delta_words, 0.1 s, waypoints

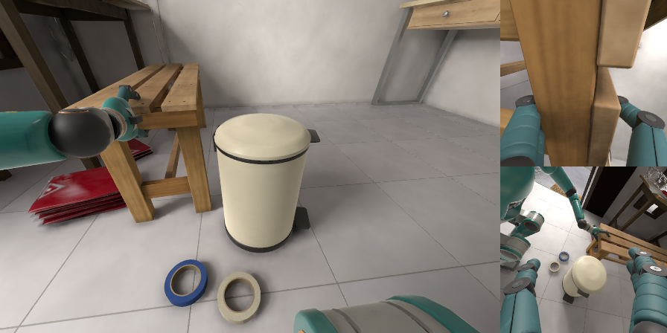R 207 -178 299, -83 55 -3, -31 -41 86, 126, tips 0 -75 146, 12 74 147, -12 74 147. L -294 162 491, -16 18 97, -2 -98 18, 44, tips 0 40 145, 12 -21 145, -12 -21 145. Camera 560, 0 56 83, 100 0 0

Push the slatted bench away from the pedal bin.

R near 1 tipaway 0 L left 3 up 9 away 21 tipnear 1 close 15t500477495i500511497m500513496
